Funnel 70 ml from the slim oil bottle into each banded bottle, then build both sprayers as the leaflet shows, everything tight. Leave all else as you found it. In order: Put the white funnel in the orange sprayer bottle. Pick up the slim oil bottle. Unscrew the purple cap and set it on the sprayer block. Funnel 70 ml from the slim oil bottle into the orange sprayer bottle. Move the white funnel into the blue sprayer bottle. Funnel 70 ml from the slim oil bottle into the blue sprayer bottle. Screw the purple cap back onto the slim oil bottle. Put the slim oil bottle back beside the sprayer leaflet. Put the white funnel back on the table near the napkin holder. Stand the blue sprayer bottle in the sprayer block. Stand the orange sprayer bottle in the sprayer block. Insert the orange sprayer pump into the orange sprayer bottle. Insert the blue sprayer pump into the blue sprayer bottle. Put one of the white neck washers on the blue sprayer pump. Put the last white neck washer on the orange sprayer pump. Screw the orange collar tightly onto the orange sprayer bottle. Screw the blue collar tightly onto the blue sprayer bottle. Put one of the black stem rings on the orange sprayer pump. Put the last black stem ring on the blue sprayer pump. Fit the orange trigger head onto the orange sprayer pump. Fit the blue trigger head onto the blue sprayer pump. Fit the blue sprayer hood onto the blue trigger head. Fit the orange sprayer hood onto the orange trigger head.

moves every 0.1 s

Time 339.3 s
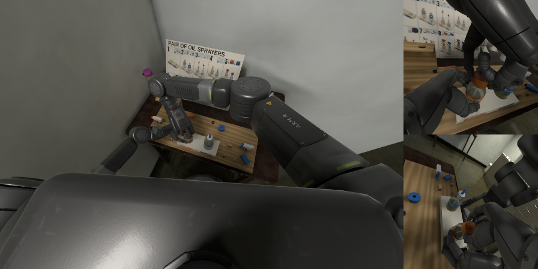C564 R484637321501600500556499417028t515527623i524570625m506570624r490540564l479539558e533571309 L483655322571566476468500405040t515482625i524428626m507428626r490457556l478458551e401616244 E504564

R501500500500515500500t502521494i499488497m499489497r500500497l501501497
R501499500500528500500r500500497
R502500500501543500500r500500497l500500498
R502500499500553500500t502519495i498490498m500491497r500500497l500500498e543511506
R502500499500558501500t502518495l500500498
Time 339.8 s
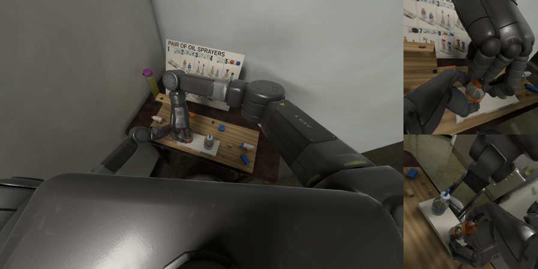C564 R484637321501600500498500400028t515526624i524569625m506569625r490540560l479540554e543575311 L483655322571567476468500405040t515482625i524428626m507428626r490457556l478458551e401616244 E504564

R502500499500559501500t502519495r500501497l500501498
R501500499500559500500t502518495i499491498l500501498e559513496
R501500499500559500500t502517496i499492498m500493498l500501498
R501500499500558501500t502516496r499501498
R501500499501557501500t503522493i498489497m500490497r499501499l500501499
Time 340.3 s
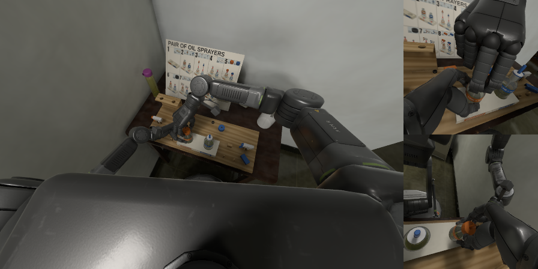C564 R484638321501600499415501447028t515526624i524569625m506569625r490541557l478541551e571581309 L482655322571567476468500405040t515482625i524428626m507428626r490457556l478458551e401616244 E504564

R500500499501552501500t504534486i497483495m500484494r499502499
R500500498500548501500t505537485i497482494m500483493
R500500498500545501500t505537484i498480494m499482493e520507490
R500500498500545500500
R500500499500546500500
